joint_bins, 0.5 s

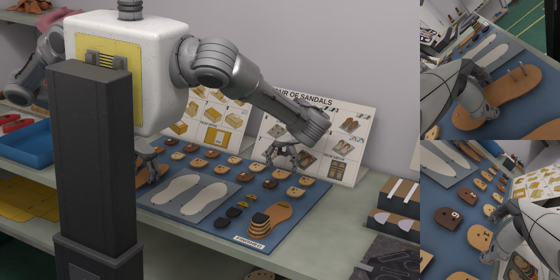R joints 43 33 -47 66 89 -64 -70, 658 -194 50, 0 0 -100, 1 100 0, 78, tips 11 4 134, 25 98 135, 6 98 135, -11 43 72. L joints 7 56 -55 124 58 -47 -39, 336 198 28, 0 0 -100, 0 100 0, 57, tips 13 -14 134, 25 -85 135, 7 -88 135, -11 -44 65. Torso joints 912. Base. Camera -1089 -947 989, 78 48 -41, 53 -85 3

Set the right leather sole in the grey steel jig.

128 128 128 128 128 128 128 191 128 128 128 128 128 128 128 128 128 128 128 128 134 117 127 144 110 109 156 103 128 128 128 128 128 128 128 128 128 128 127 126 128 128 128 128
